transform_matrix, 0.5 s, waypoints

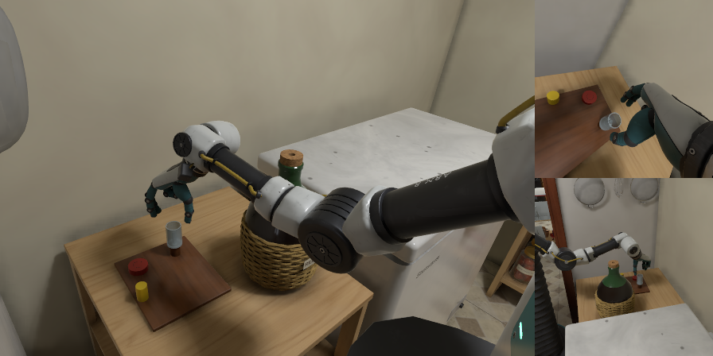R 632 -325 127, 0 1 -100, 97 25 0, 64, tips 15 7 125, 24 87 125, 7 86 125, -10 40 66, -22 39 60. Base. Camera 146 148 608, 41 -77 -49, -86 -50 7
matrix: -0.245 0.970 -0.002 0.632 0.969 0.245 0.009 -0.325 0.009 0.000 -1.000 0.127; gripper: 0.064; thumb: 0.015 0.007 0.125; index: 0.024 0.087 0.125; middle: 0.007 0.086 0.125; ring: -0.010 0.040 0.066; little: -0.022 0.039 0.060
base: 0.000 0.000 0.000

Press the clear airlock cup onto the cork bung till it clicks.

matrix: -0.245 0.969 0.000 0.632 0.969 0.245 0.003 -0.326 0.003 0.001 -1.000 0.123; little: -0.021 0.039 0.059
